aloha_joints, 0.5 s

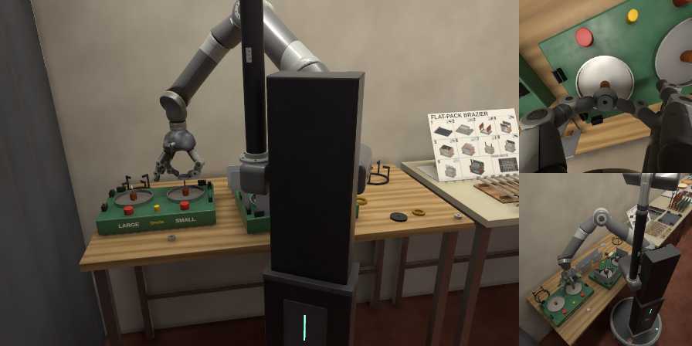R joints -56 47 26 96 -40 51 -14, 210 561 145, 0 0 -100, -9 100 0, 34, tips 0 -30 158, 30 94 177, 0 27 160, -30 107 171. Torso joints 908. Base. Camera -921 -193 656, 87 35 -36, 36 -93 -3
[-0.977, 0.817, 0.448, 1.675, -0.705, 0.886, -0.248, 0.23, 0.000, -0.030, 0.158, 0.030, 0.094, 0.177, 0.000, 0.027, 0.160, -0.030, 0.107, 0.171, 0.908, 0.000, 0.000, 0.000]

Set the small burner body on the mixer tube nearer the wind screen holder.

[-0.985, 0.848, 0.435, 1.672, -0.711, 0.853, -0.230, 0.11, 0.000, -0.022, 0.154, 0.030, 0.095, 0.176, 0.000, 0.015, 0.154, -0.030, 0.108, 0.170, 0.908, 0.000, 0.000, 0.000]
